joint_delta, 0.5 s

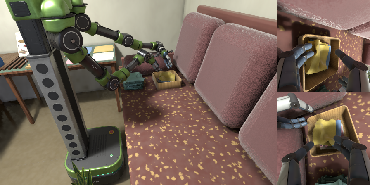R joints -40 26 83 17 -49 120, 633 216 854, 61 12 -79, -8 -98 -21, 52, tips 0 -35 146, 12 34 147, -12 34 146. L joints 22 55 21 78 -96 57, 755 277 833, 33 -59 -74, -5 -79 61, 59, tips 0 39 145, 12 -39 147, -12 -34 147. Torso joints 517. Base. Camera 323 -1043 1454, 9 83 -55, 99 -14 -5

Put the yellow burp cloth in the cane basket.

R500498504500498501501t500500500i500500500m500500500 L462458651378477578444t500467491i500527494m500528493 B500501502
